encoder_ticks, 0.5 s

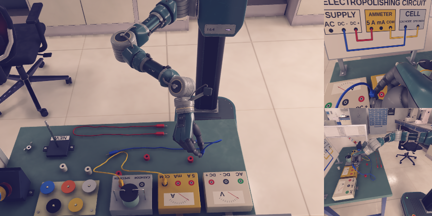R joints 86 38 -85 88 48 -53 98, 721 -58 152, 29 51 -81, 91 -41 7, 0, tips 15 37 124, 16 58 125, 7 45 63, -10 43 56, -22 42 51. Torso joints 576. Base. Camera 1321 -95 1039, -66 -9 -75, -9 100 -4
3024,2475,1075,3046,2597,1449,3162,0,15,37,124,16,58,125,7,45,63,-10,43,56,-22,42,51,576,0,0,2048

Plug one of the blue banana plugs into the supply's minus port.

2909,2401,1110,2985,2439,1532,3355,0,17,51,119,19,43,120,7,45,62,-10,43,56,-21,41,51,580,0,0,2048
